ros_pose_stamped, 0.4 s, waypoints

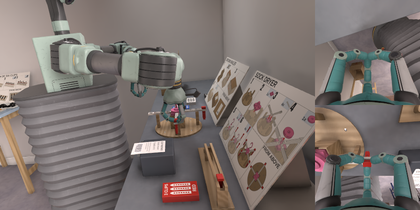R 410 -239 86, -1 2 -100, -81 -59 -1, 18, tips 0 -18 132, 14 8 132, -15 8 132. L 347 180 108, 0 0 -100, -16 -99 0, 0, tips 0 8 133, 7 -3 133, -7 -3 133. Base. Camera 138 -1005 431, 24 92 -31, 95 -29 -12
right_pose: {position: {x: 0.4102, y: -0.2395, z: 0.0860}, orientation: {x: -0.891, y: 0.453, z: 0.008, w: 0.009}}
right_gripper: {position: 0.0180}
right_thumb: {thumb_x: 0.0000, thumb_y: -0.0177, thumb_z: 0.1318}
right_index: {index_x: 0.0142, index_y: 0.0079, index_z: 0.1315}
right_middle: {middle_x: -0.0153, middle_y: 0.0076, middle_z: 0.1319}
left_pose: {position: {x: 0.3466, y: 0.1796, z: 0.1083}, orientation: {x: 0.997, y: -0.080, z: 0.001, w: 0.002}}
left_gripper: {position: 0.0000}
left_thumb: {thumb_x: 0.0000, thumb_y: 0.0079, thumb_z: 0.1327}
left_index: {index_x: 0.0066, index_y: -0.0035, index_z: 0.1335}
left_middle: {middle_x: -0.0067, middle_y: -0.0032, middle_z: 0.1335}
base: {forward: 0.0000, left: 0.0000, turn_left: 0.000}

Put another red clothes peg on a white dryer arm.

right_pose: {position: {x: 0.4101, y: -0.2399, z: 0.0855}, orientation: {x: -0.891, y: 0.453, z: 0.007, w: 0.009}}
right_gripper: {position: 0.0251}
right_thumb: {thumb_x: 0.0000, thumb_y: -0.0222, thumb_z: 0.1321}
right_index: {index_x: 0.0177, index_y: 0.0101, index_z: 0.1319}
right_middle: {middle_x: -0.0190, middle_y: 0.0100, middle_z: 0.1322}
left_pose: {position: {x: 0.3464, y: 0.1791, z: 0.1085}, orientation: {x: 0.997, y: -0.080, z: 0.001, w: 0.002}}
left_gripper: {position: 0.0004}
left_thumb: {thumb_x: 0.0000, thumb_y: 0.0041, thumb_z: 0.1307}
left_index: {index_x: 0.0020, index_y: -0.0008, index_z: 0.1303}
left_middle: {middle_x: -0.0017, middle_y: -0.0007, middle_z: 0.1311}
base: {forward: -0.0005, left: 0.0006, turn_left: 0.000}
